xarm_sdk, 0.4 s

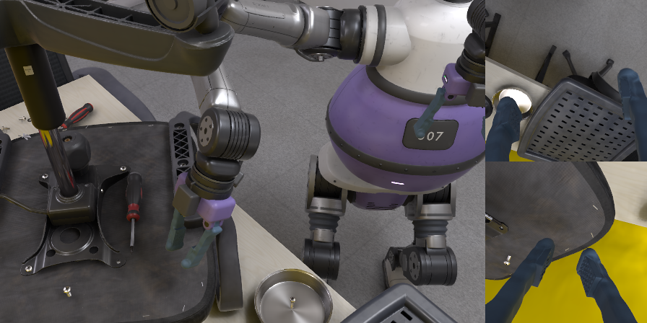R 590 -492 255, 31 -32 -90, 72 70 0, 26. L 373 -52 342, 0 0 -100, 0 100 0, 100. Camera 1040 -377 895, -71 -4 -70, -6 100 1
right.set_servo_cartesian([590.2, -492.0, 255.2, -179.8, 26.2, 134.3])
right.set_gripper_position(221)
left.set_servo_cartesian([372.7, -52.0, 341.6, -179.9, 0.0, 179.9])
left.set_gripper_position(850)

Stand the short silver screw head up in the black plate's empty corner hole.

right.set_servo_cartesian([614.7, -590.8, 253.3, -179.9, 26.6, 134.3])
left.set_servo_cartesian([372.7, -52.0, 341.5, -179.9, -0.1, 179.9])
